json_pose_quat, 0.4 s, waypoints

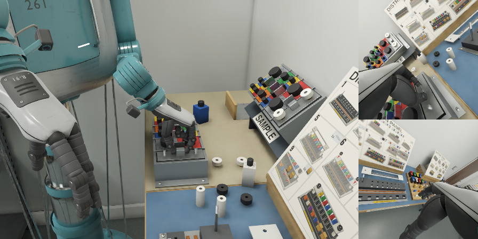R 507 -253 272, 0 0 -100, 100 0 0, 96, tips 15 -12 123, 21 106 124, 4 106 125. L 385 119 80, 2 -1 -100, -70 -72 0, 8, tips 15 -31 124, 15 -64 125, 7 -45 63. Base. Camera 814 -390 512, -57 68 -46, 77 64 -1
{"right": {"position": [0.507, -0.253, 0.272], "rotation": [0.000, 0.707, 0.707, 0.000], "gripper": 0.096, "thumb": [0.015, -0.012, 0.123], "index": [0.021, 0.106, 0.124], "middle": [0.004, 0.106, 0.125]}, "left": {"position": [0.385, 0.119, 0.080], "rotation": [0.002, 0.927, -0.375, 0.012], "gripper": 0.008, "thumb": [0.015, -0.031, 0.124], "index": [0.015, -0.064, 0.125], "middle": [0.007, -0.045, 0.063]}, "base": [0.000, 0.000, 0.000]}

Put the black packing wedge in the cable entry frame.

{"left": {"position": [0.385, 0.120, 0.080], "rotation": [0.003, 0.927, -0.375, 0.011], "gripper": 0.013, "thumb": [0.015, -0.028, 0.124], "index": [0.015, -0.067, 0.124]}}
